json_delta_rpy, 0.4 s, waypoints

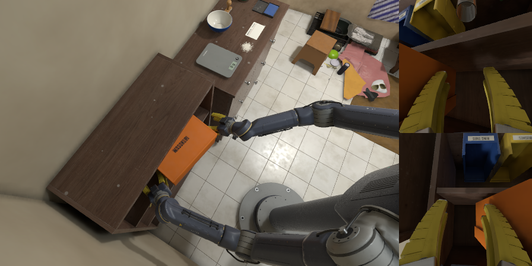R 687 156 717, 75 32 -58, -35 94 8, 75. L 599 565 718, 80 0 -60, -9 99 -11, 74. Camera 300 492 1812, 31 -22 -93, -57 -82 1

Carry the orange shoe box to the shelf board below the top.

{"right": {"position": {"x": 42.6, "y": 27.5, "z": 0.7}, "rotation": {"roll": 0.6, "pitch": 0.2, "yaw": -2.0}, "grip": 0.69}, "left": {"position": {"x": 60.3, "y": 22.0, "z": 0.1}, "rotation": {"roll": -0.7, "pitch": 0.2, "yaw": -2.2}, "grip": 0.69}}
